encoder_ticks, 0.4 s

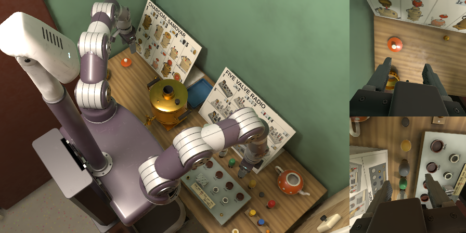R joints 15 44 34 87 3 15 56, 422 -283 161, -1 1 -100, -96 -28 0, 70. L joints 46 55 30 56 0 39 -47, 403 545 183, 1 0 -100, 0 -100 0, 66. Torso joints 880. Base. Camera -80 -465 1483, 28 37 -88, 78 -62 -2
2221,2543,2437,3043,2077,2222,2685,70,2574,2673,2384,2686,2053,2490,1518,66,880,0,0,2048

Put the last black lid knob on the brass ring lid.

2338,2714,2392,2877,2050,2258,2534,71,2574,2672,2384,2686,2053,2490,1518,66,880,0,0,2048
